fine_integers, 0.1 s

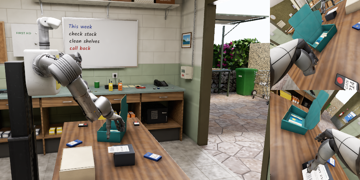R 451 -291 138, 4 4 -100, 71 70 6, 104, tips 9 -11 133, 25 113 135, 6 113 135, -11 114 131. L 359 250 137, 6 -6 -100, -70 70 -8, 0, tips 22 -48 87, 19 -51 134, 6 -47 80, -11 -43 72. Base. Camera 281 -1539 619, 23 96 -17, 97 -23 0
45122,-29059,13841,12033,28835,849,10370,865,-1082,13272,2464,11284,13471,606,11326,13494,-1106,11401,13114,35949,25022,13746,-11887,28701,-1199,0,2250,-4761,8660,1871,-5077,13421,619,-4664,8026,-1082,-4311,7174,0,0,0

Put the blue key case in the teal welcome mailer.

49834,-31058,13726,12113,28800,650,10370,840,-1104,13254,2466,11296,13485,604,11370,13491,-1105,11407,13114,35802,25016,13796,-11886,28695,-1206,0,2265,-4741,8710,1834,-5255,13502,617,-4659,8026,-1119,-4258,7237,14,5,4
